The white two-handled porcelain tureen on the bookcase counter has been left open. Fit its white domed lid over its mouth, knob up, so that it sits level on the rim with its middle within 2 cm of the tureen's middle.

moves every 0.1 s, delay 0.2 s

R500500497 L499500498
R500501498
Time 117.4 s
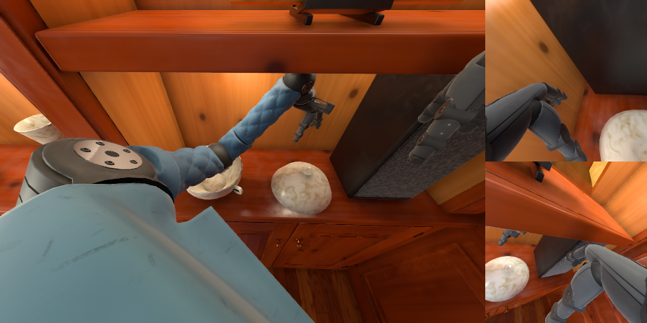C546 R567530296501600500573499569096t517487622i529606624m506607625r482607621e601493218 L555580365500600500427500431096t517513622i529394623m506393625r482393621e481582332

hold
Re496501510 Le497496499
Re497498509 L499500498e495494498
Re497497509 L500500498e495492497
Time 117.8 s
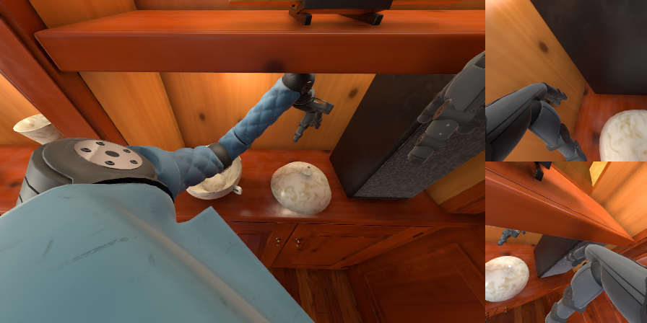C546 R567531296501600500573500568096t517487622i529606624m506607625r482607621e601493218 L555581365500600500427500431096t517513622i529394623m506393625r482393621e480582332

R500501497e498497509 Le495492496
Re498496509 Le494490496
Re498495509 Le493489495
Re497494510 Le493488495
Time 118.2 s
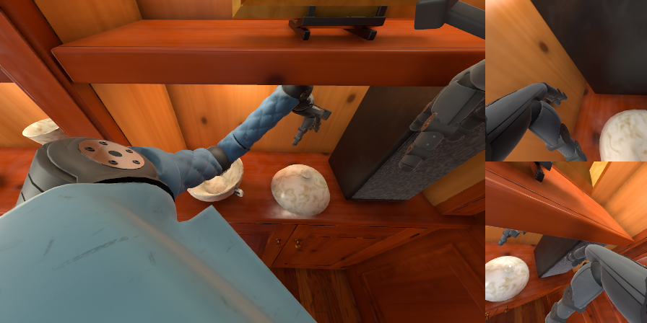C546 R568536297501600500573500569096t517487622i529606624m506607625r482607621e603496219 L556586366500600500427500431096t517513622i529394623m506393625r482393621e479585331

Re497493510 Le493487494
Re497493510 Le493486494
Re497493510 Le494485494
Re497493510 Le494485494
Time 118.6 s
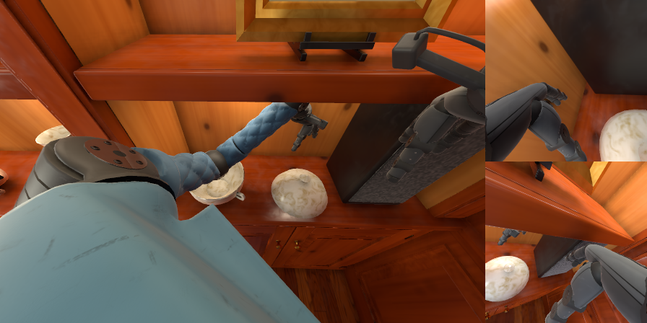C546 R569545298501600500573500569096t517487622i529606624m506607625r482607621e605499220 L558595367500600500427500431096t517513622i529394623m506393625r482393621e477588329

Re497493510 Le494484495
Re497492510 Le495484495
Re497493511 L499500498e496484495
Re497493511 Le496483495
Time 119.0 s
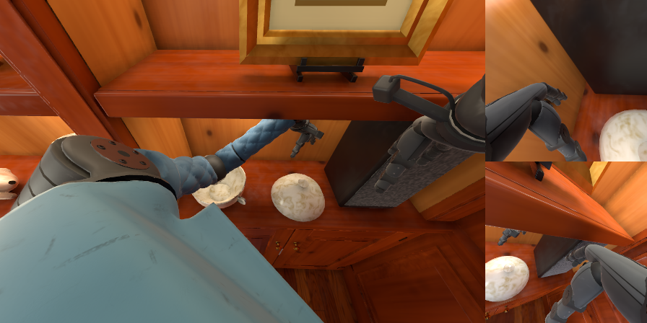C546 R570554299501600500573500569096t517487622i529606624m506607625r482607621e606503221 L559604368500600500427500431096t517513622i529394623m506393625r482393621e475591327

Re496493511 Le497482495
Re496492511 Le498482496
Re496493511 Le499482496
Re496494511 Le499482497
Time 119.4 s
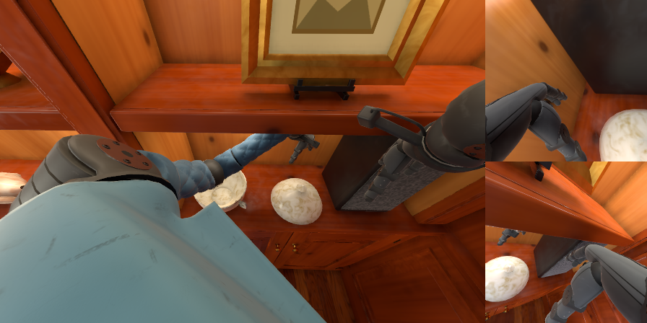C546 R571563300500600500573500569096t517487622i529606623m506607625r482607621e608508223 L560613369500600500427500431096t517513622i529394623m506393625r482393621e474594325

Re496495511 L500498498e500484498
Re496497510 Le501487499
R499499497e496499510 Le502489500
Re495499510 Le502490501
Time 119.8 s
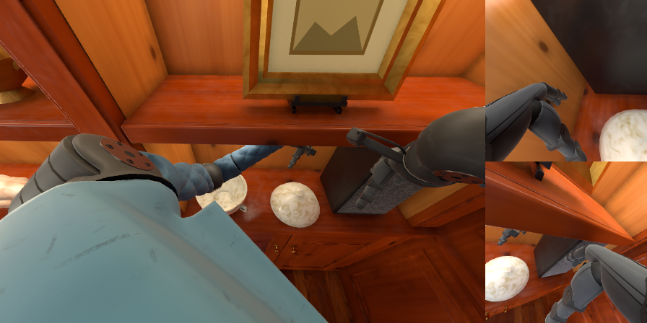C546 R572570300500600500573500569096t517487622i529606623m506607625r482607621e609511224 L560620369500600500427500431096t517513622i529394623m506393625r482393621e473596323

hold
hold
hold
hold
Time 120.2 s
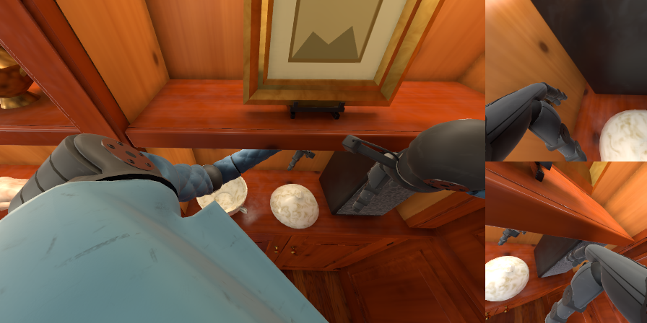C546 R572572300500600500573500569096t517487622i529606623m506607625r482607621e609512224 L560622369500600500427500431096t517513622i529394623m506393625r482393621e473596322

L499498493502498499500t500499501i500501501m500502500r500502500
L499498486503495498500t500493502i499507501m500507500r501507500
L498500475506490497500t500489501i499511501m500512500r501512500
L498499466509486496500t500487501i499514501m500512500r501512500
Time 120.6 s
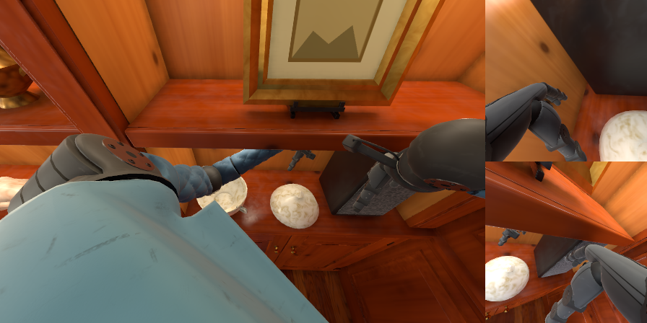C546 R572572300500600500573500569096t517487622i529606623m506607625r482607621e609512224 L560622367502600502430503429096t517511623i529397624m506396625r482396621e472598320

L498500462509485495500t500487500i499512500m500512500r501512500
L498501462509485495500t500488500i499511500m500512500r501512500
L498503463509485495500t500495500i500502500m500502500r501506500
L498504464510485495500t501483499i499509500m500505500r500505500e501507477
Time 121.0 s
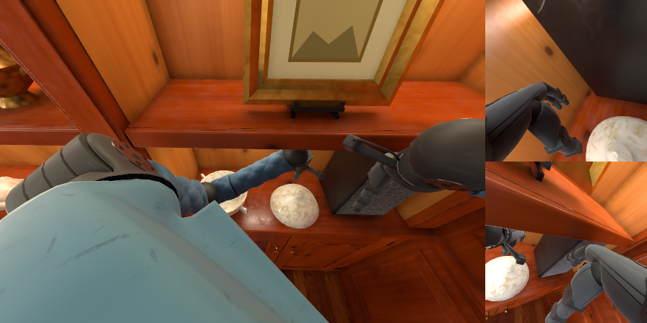C546 R572572300500600500573500569096t517487622i529606623m506607625r482607621e609512224 L559622353508598516448517416065t517494624i527413625m506411625r484412621e470606308

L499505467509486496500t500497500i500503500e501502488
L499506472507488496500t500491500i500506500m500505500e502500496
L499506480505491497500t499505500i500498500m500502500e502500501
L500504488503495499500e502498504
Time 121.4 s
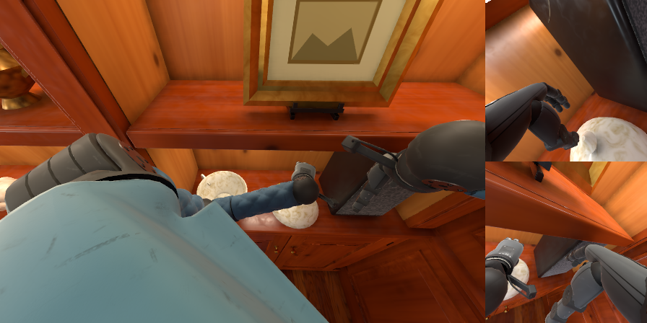C546 R572573301500600500573500569096t517487622i529606623m506607625r482607621e609513225 L559625340510595530468531411051t517485624i527419625m506416625r484416621e470610299

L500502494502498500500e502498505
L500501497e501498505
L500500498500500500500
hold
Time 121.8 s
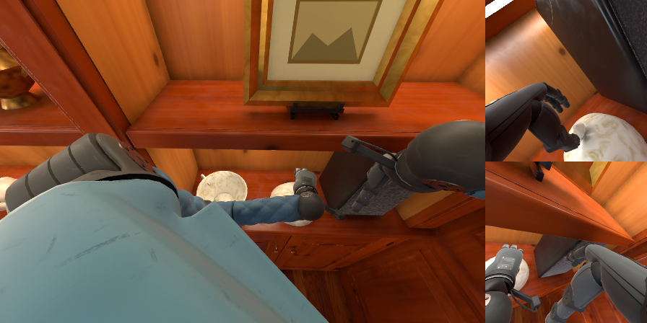C546 R572573301500600500573500569096t517487622i529606623m506607625r482607621e609513225 L558626338510594534473535410055t517489623i527417625m506417625r484417621e470610299

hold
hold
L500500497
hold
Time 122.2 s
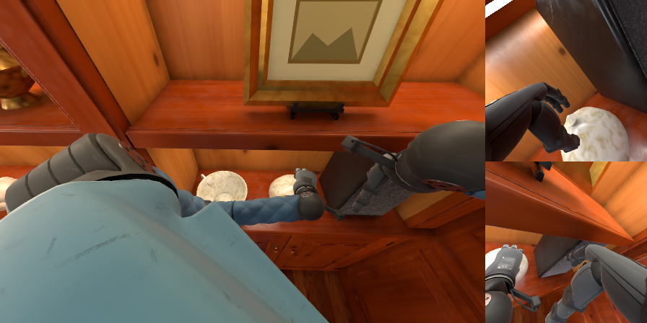C546 R572573301500600500573500569096t517487622i529606623m506607625r482607621e609513225 L559626338510594533473535410055t517489623i527417625m506417625r484417621e470610299

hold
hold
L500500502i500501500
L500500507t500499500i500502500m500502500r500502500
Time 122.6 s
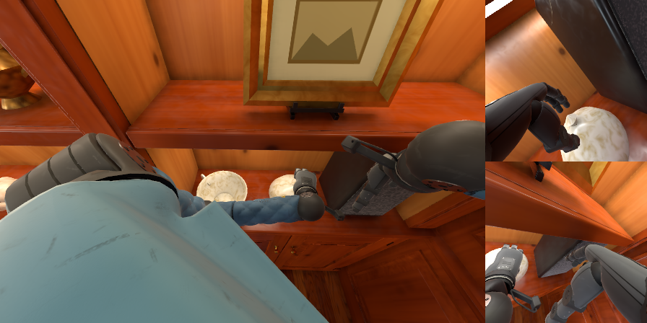C546 R572573301500600500573500569096t517487622i529606623m506607625r482607621e609513225 L559626337510594533473535410055t517489623i527417625m506417625r484417621e470610299

L500501516t500495500m500501500
L500503523t500498500i500502500m500502500r500502500
L500507525t500497500i500502500
L500510522500500500500t501494500i500504500m500503500r500502500
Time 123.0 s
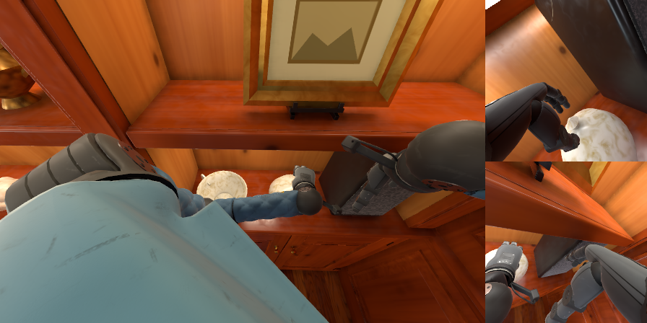C546 R572573301500600500573500569096t517487622i529606623m506607625r482607621e609513225 L559627344510594533473535410051t517486623i527419625m506418625r484418621e470609302

L499515513t500499500i500501500m500501500
L499518504500500500500
L499517499t500503500m500501500r500501500
L500513498
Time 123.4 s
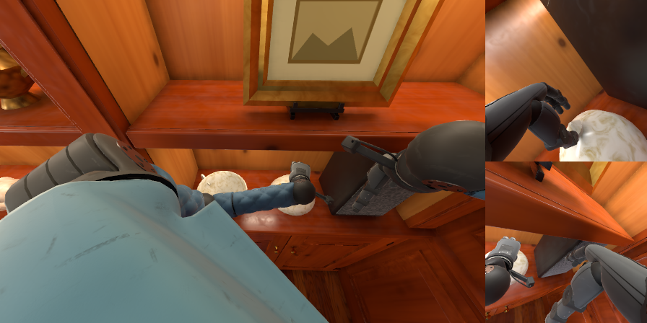C546 R572573300500600500573500569096t517487622i529606623m506607625r482607621e609513224 L559633351509594533473534410047t517484623i526421625m506420625r484420621e469608303

L500509498
L500505498
hold
Lt500497500i500503500m500503500r500503500
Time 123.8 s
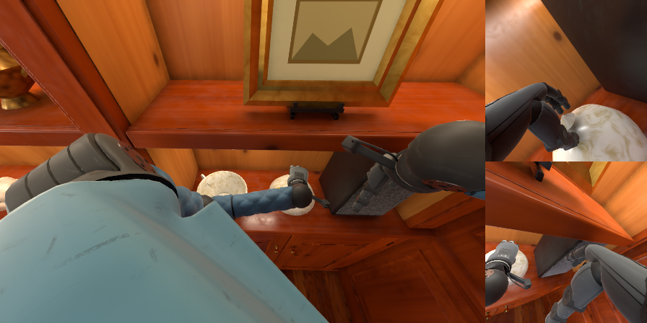C546 R572573301500600500573500569096t517487622i529606623m506607625r482607621e609513225 L559637351510594533473534410048t517486623i526421625m506421625r484420621e468609303

Lt500495500i500505500m500505500r500505500
Li499505500m500505500r500505500
L500501499i499506500m500505500r500505500
Lt500495500i499506500m500502500r500505500
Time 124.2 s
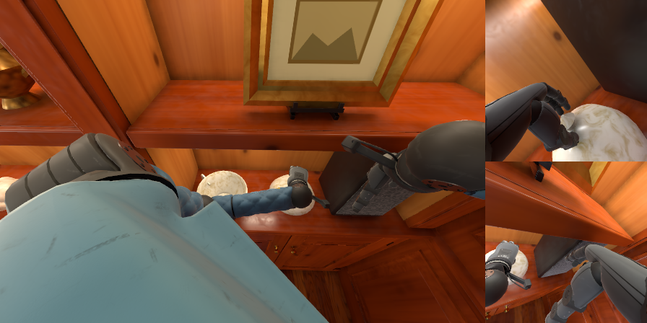C546 R572573301500600500573500569096t517487622i529606623m506607625r482607621e609513225 L559637351510594532473534410043t517484623i526425625m506425625r485425621e468609303

Li499506500m500500499r500505500
Li500501500r500505500
Lt500494500r500505500
Lr500505500
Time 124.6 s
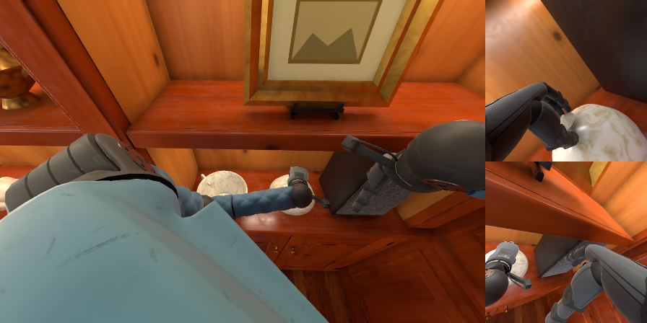C546 R572573301500600500573500569096t517487622i529606623m506607625r482607621e609513225 L559637351510594532473534410040t516484624i526428625m506425624r485431621e469609303

Lt501493500m500500501r500505500
Lr500505500
Lt501492499r500505500
Lr500506500
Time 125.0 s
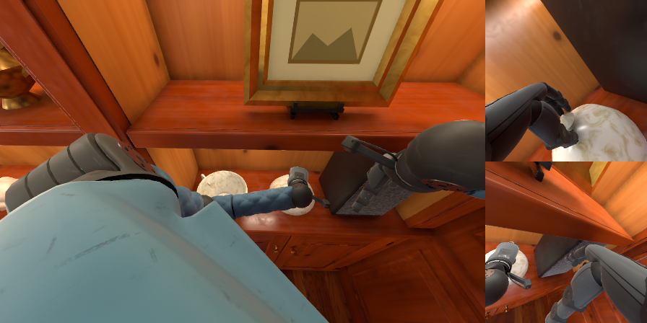C546 R572573301500600500573500569096t517487622i529606623m506607625r482607621e609513225 L559637351510594532473534410040t516483624i526427625m506424625r486437621e469609303

Lt501492499m500500499r500506500
Lr501506500
Lr501506500
Lt500495500
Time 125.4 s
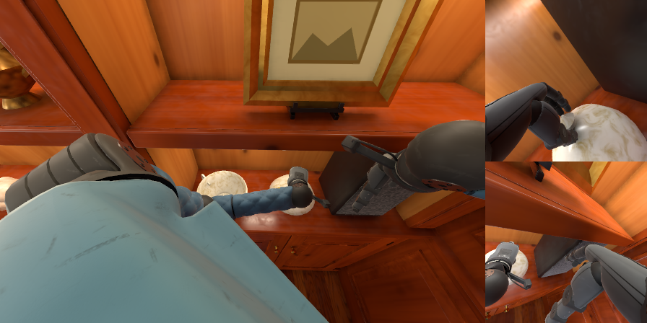C546 R572573301500600500573500569096t517487622i529606623m506607625r482607621e609513225 L559637351510594532473533410035t517478623i526427625m506424624r487444621e469609303

Lt501488498i499509498m500503500r499487500
Lt502475492i499517495m500507498
Lt504465486i498523493m500511497
hold
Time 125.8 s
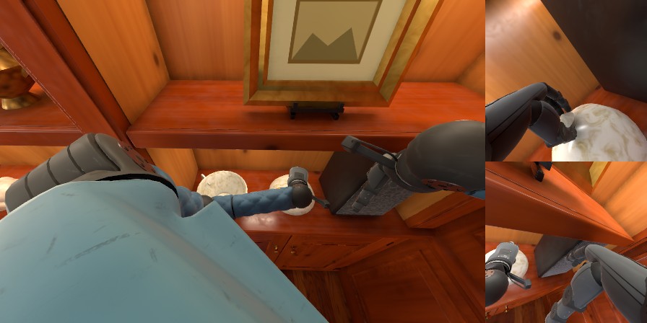C546 R572573301500600500573500569096t517487622i529606623m506607625r482607621e609513225 L559638351510594532473534410030t517474623i526429625m506426624r486437621e469609303

Lt505466486i498524492m500511497r500500499
hold
Li498524493r500501500
hold
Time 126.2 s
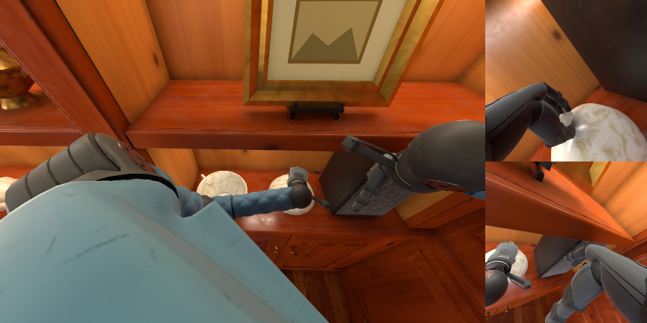C546 R572573300500600500573500569096t517487622i529606623m506607625r482607621e609513224 L559638351510594533473534410028t516473623i526429625m506426624r486434621e468609302

hold
hold
L500498497
hold
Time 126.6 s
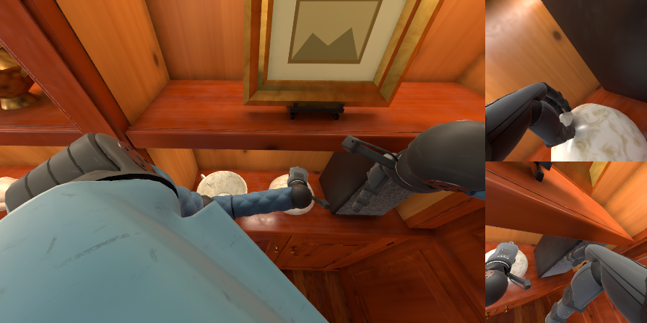C546 R572573300500600500573500569096t517487622i529606623m506607625r482607621e609513224 L559638351510594533473534410028t515473623i526429625m506426624r486434621e468609302

hold
L500498498
hold
Lt506473490i498520494m500510497
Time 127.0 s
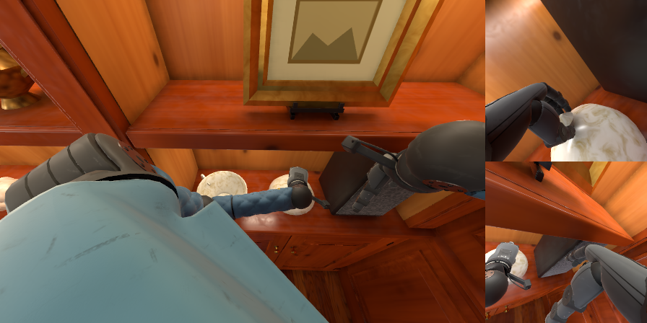C546 R572573300500600500573500569096t517487622i529606623m506607625r482607621e609513224 L559638351510594533473534410028t515472623i526430625m506426624r486434621e468609302

L499495498t505477493i499517495m500509498
L499490498e502495510
L499480498
L498468498
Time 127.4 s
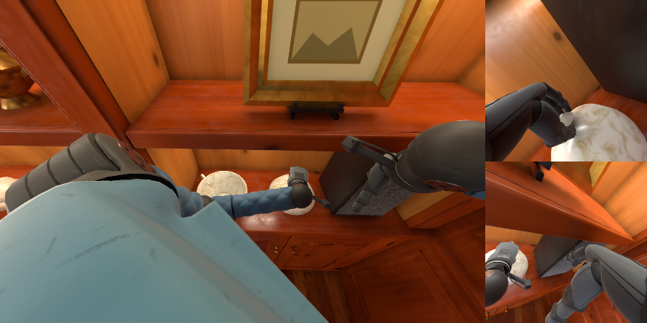C546 R572573300500600500573500569096t517487622i529606623m506607625r482607621e609513224 L558636351510594533473534410029t517473623i526430625m506426624r486434621e468608303

L494460497500498500500t504472490i498519494
L488458496500495500500t505469488i498521493m500510497
L481460495500492500500t505466486i498523493m500511497
L474465495500490501500e501497508
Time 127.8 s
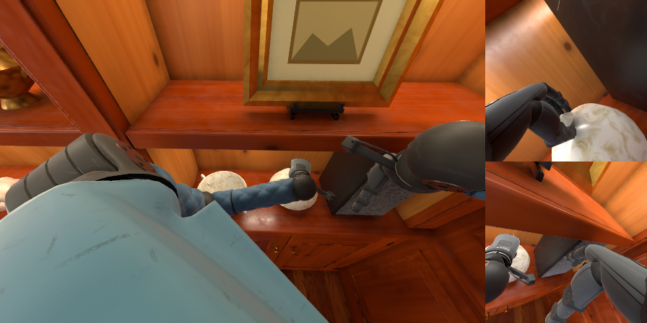C546 R572573300500600500573500569096t517487622i529606623m506607625r482607621e609513224 L556621351509594533476534409028t517473623i526430625m506427624r486434621e470607305

L467473494500487501500e497498506
L462480493501484501500e497503494
L457488492501482501500e494508484
L453494491500481501500e490510478
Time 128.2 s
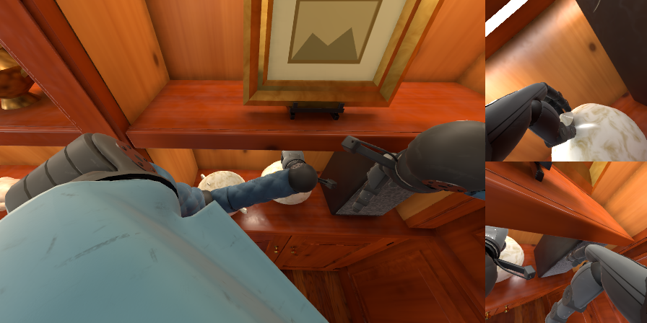C546 R572573300500600500573500569096t517487622i529606623m506607625r482607621e609513224 L542609349503594534494534406028t517473623i526430625m506426624r486434621e469608304

L449498491500481501500e486509478
L448500491501481501500e482507483
L447500492501481501500e482507481
L447500492500481501500e486507473
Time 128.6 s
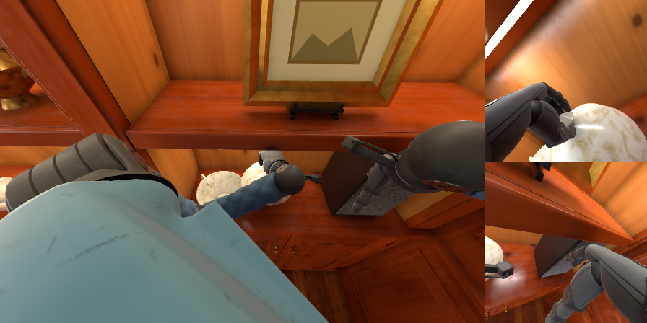C546 R572573300500600500573500569096t517487622i529606623m506607625r482607621e609513225 L520608346494594533519534408028t517473623i526430625m506426624r486434621e462612294

L447501491500481501500e489506469
L447500491501481501500e489504471
L450500491501481502500e491503476
L455500492500483502500e495502481
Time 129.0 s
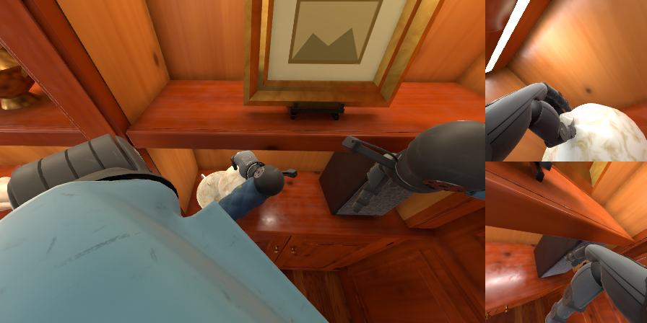C546 R572573301500600500573500569096t517487622i529606623m506607625r482607621e609513225 L497608344485594530544533417028t517473623i526430625m506426624r486434621e456615280

L464500494500487501500e497501488
L476500495501491501500e498500495
L488500496501495501500
L496499497
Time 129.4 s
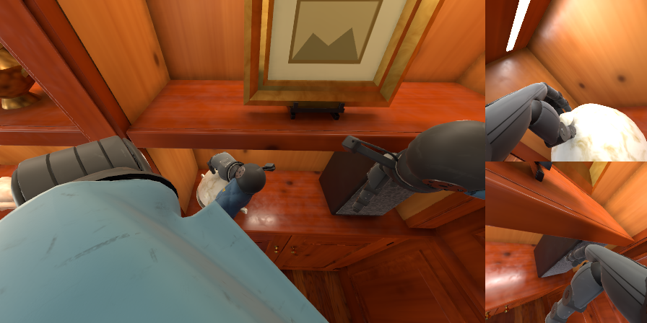C546 R572573301500600500573500569096t517487622i529606623m506607625r482607621e609513225 L481608342479594526559534427028t517473623i526430625m506426624r486434621e453615271

hold
hold
hold
hold
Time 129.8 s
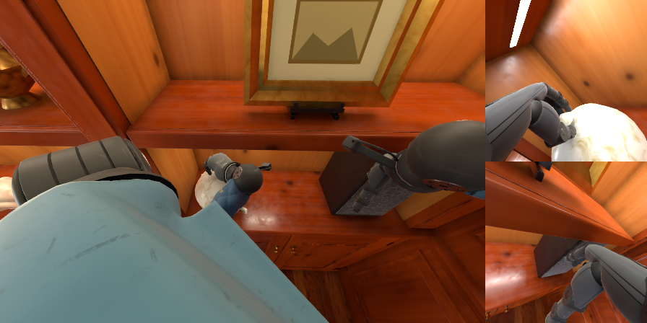C546 R572573301500600500573500569096t517487622i529606623m506607625r482607621e609513225 L480608342478594526560534428028t517473623i526430625m506426624r486434621e452615271

L500500498
hold
hold
hold
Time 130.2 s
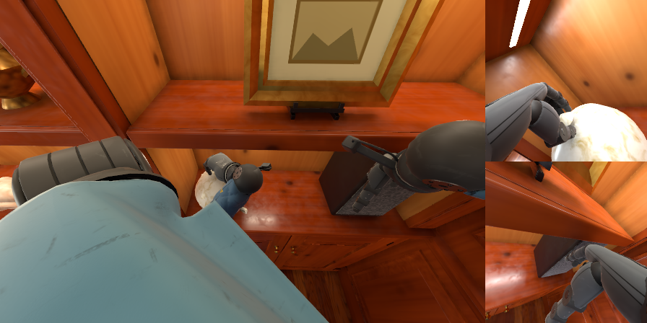C546 R572573301500600500573500569096t517487622i529606623m506607625r482607621e609513225 L480608342478594526560534428028t517473623i526430625m506426624r486434621e452615271

L501504497
L500509497
L500510497
L500507497
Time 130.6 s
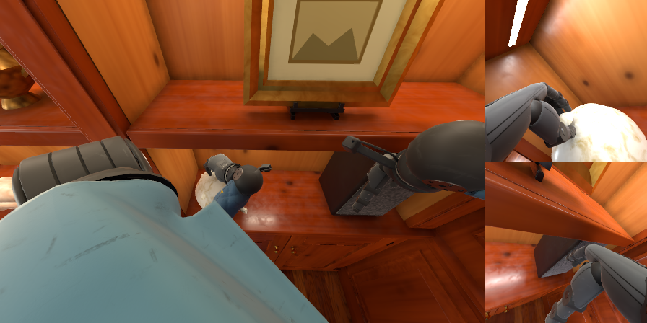C546 R572573301500600500573500569096t517487622i529606623m506607625r482607621e609513225 L480611342478594526560534428028t517473623i526430625m506426624r486434621e451615269

L500504497
L500502498
hold
hold
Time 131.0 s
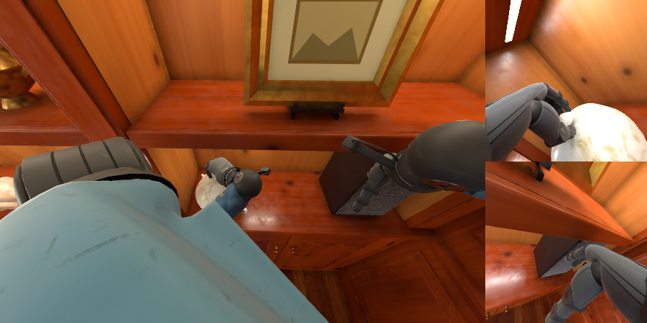C546 R572573301500600500573500569096t517487622i529606623m506607625r482607621e609513225 L480613342478594527560535428028t517472623i526430625m506426624r486434621e450615268

hold
L500499498
hold
hold
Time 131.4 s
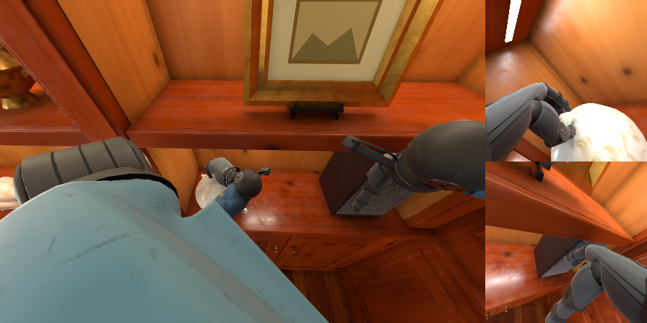C546 R572573301500600500573500569096t517487622i529606623m506607625r482607621e609513225 L480613342478594526560534428028t517472623i526430625m506426624r486434621e450615268

hold
hold
hold
Lt504468487i498523492m500512496
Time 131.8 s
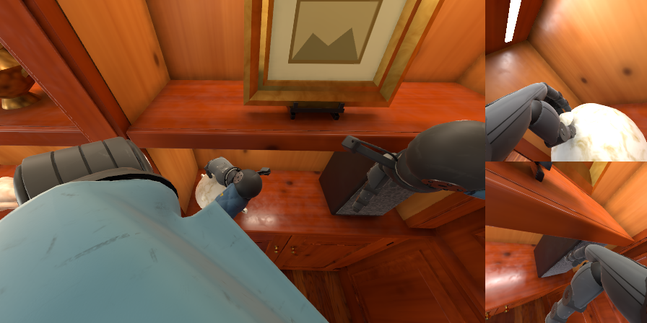C546 R572573301500600500573500569096t517487622i529606623m506607625r482607621e609513225 L480613342478594526560535428028t517472623i526430625m506426624r486434621e450615268

hold
Lt503477492i499516495m500509497
Lt501493498i500505499m500503499
Lt500501500i500499500m500499500r500499500
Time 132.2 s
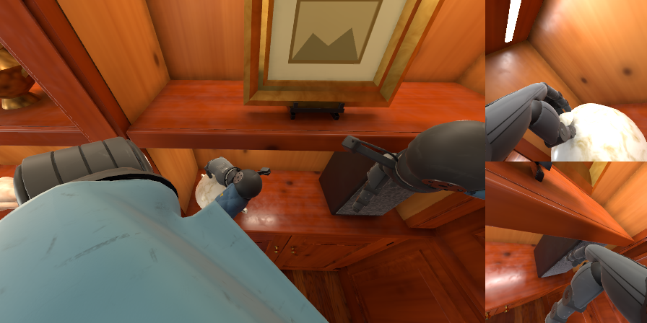C546 R572573301500600500573500569096t517487622i529606623m506607625r482607621e609513225 L480613342478594526560534428028t517473623i526430625m506426624r486434621e450615268

Lt500501500i500499500m500499500r500498500
Lt500501500i500498500m500498500r500497500
Lt500502500i500498500m500498500r500497500
Lt500504500i500497500m500496500r500496500
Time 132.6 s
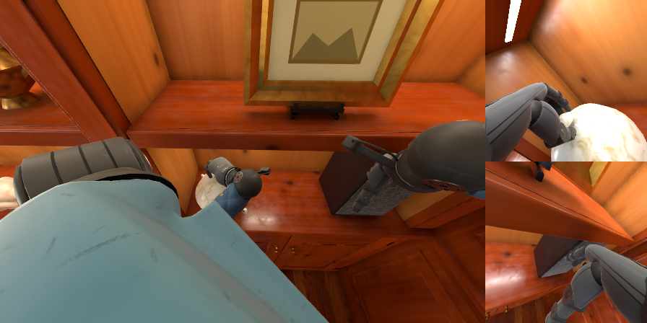C546 R572573301500600500573500569096t517487622i529606623m506607625r482607621e609513225 L480613342478594526560534428032t517474623i526427625m506424624r486432621e450615268

Lt500504500i500497500m500497500
Lt500508500i500496500m500497500r500495500
L500498498500501500500t500516501i501493500m500493500r499489500
L502495497500502500500t501523500i501489499m500488500r499487500
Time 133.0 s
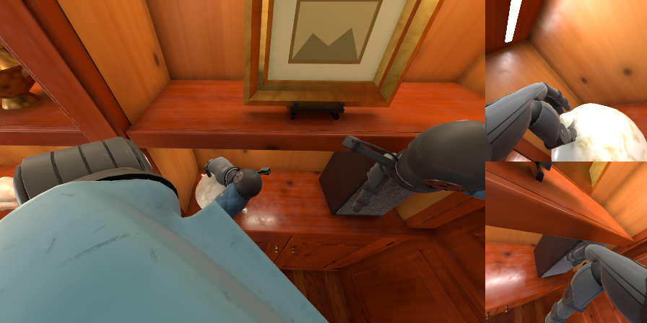C546 R572573301500600500573500569096t517487622i529606623m506607625r482607621e609513225 L480613342478594526560534428038t517477622i526424625m506420624r485428621e450615268

L507490497501504501500t501528499i501485499m500484500r499484500
L514488496502507501500t500517500i501485500m500484500r498483500
L526492494502509501500t499506500m500491500
L537497493502511501500m500498500
